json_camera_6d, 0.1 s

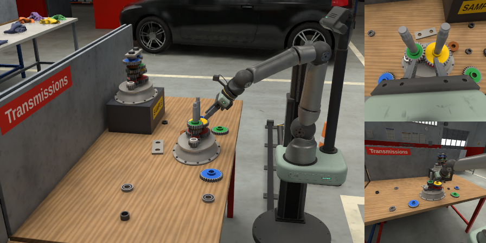R 111 -31 1809, -65 65 39, 16 -39 91, 43. Camera 863, -2 -92 -39
{"arm": {"position": [0.111, -0.031, 1.809], "rotation": [-0.743, -0.653, -0.149, 0.159, -0.388, 0.908], "gripper": 0.043}}

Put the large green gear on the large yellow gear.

{"arm": {"position": [0.126, -0.032, 1.847], "rotation": [-0.747, -0.642, -0.172, 0.124, -0.390, 0.913], "gripper": 0.046}}
